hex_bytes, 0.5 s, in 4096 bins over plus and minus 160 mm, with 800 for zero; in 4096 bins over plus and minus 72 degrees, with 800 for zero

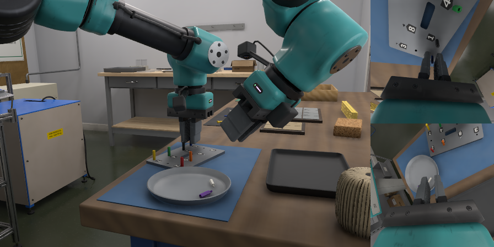R 81 128 521, -61 73 31, 65 23 73, 14. L 9 196 728, 0 100 0, -91 0 41, 12. Camera 224, 0 22 98, 100 2 0

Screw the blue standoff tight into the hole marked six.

800800800800800800DBC8018028048077FA1CDDF2
